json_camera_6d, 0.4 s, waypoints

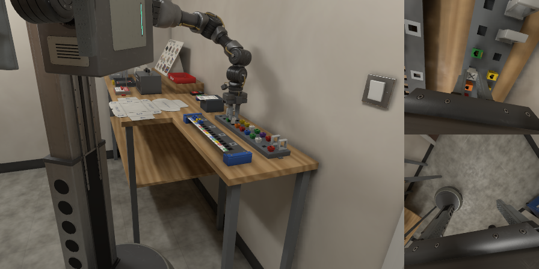R -160 -90 298, -3 93 37, -24 35 -91, 110. L 153 -85 1361, -3 93 37, 93 -11 36, 22. Base. Camera 479, 3 -93 -37
{"right": {"position": [-0.160, -0.090, 0.298], "rotation": [0.971, 0.119, -0.208, -0.237, 0.353, -0.905], "gripper": 0.110}, "left": {"position": [0.153, -0.085, 1.361], "rotation": [-0.371, -0.358, 0.857, 0.928, -0.112, 0.355], "gripper": 0.022}, "base": [0.000, 0.000, 0.000]}

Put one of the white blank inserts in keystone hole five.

{"right": {"position": [-0.161, -0.090, 0.298], "rotation": [0.971, 0.118, -0.208, -0.237, 0.353, -0.905], "gripper": 0.110}, "left": {"position": [0.102, -0.100, 1.333], "rotation": [-0.371, -0.359, 0.856, 0.928, -0.110, 0.356], "gripper": 0.012}, "base": [0.000, 0.000, 0.000]}
